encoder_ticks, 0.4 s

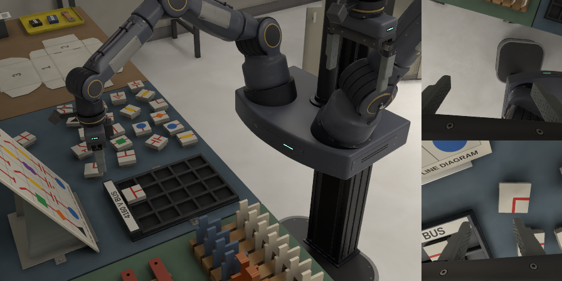R joints -6 59 -2 55 -20 69 36, 632 -165 72, -1 1 -100, -40 -92 0, 57. L joints -16 -14 -8 91 -23 105 3, 282 321 395, 0 0 -100, 0 -100 0, 110. Torso joints 585. Base. Camera 1010 849 850, -48 -66 -57, -80 60 -4
1979,2720,2029,2679,1825,2831,2460,57,1867,1884,1959,3081,1791,3247,2079,110,585,0,0,2048

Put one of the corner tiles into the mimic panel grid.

2026,2726,2013,2661,1837,2819,2465,57,1867,1884,1960,3081,1791,3247,2079,110,585,0,0,2048
